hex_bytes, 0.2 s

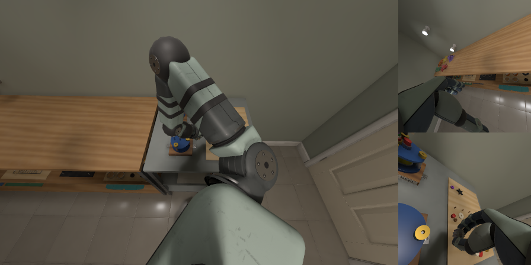R -2 609 394, 1 100 0, 68 0 74, 15, tips 13 25 105, 20 53 105, 5 52 106, -8 35 49. L -532 313 -29, 0 100 0, 81 0 -59, 81, tips 13 10 103, 18 -89 104, 3 -89 105, -11 -90 102. Base. Head -54 55. Camera 735, 0 82 57, 100 0 0

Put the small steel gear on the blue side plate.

9ED6B37CB80680A56CFE78008008008008008008008008008008008007FB801801800800800000800800800800800800800800800800800800800800800800800
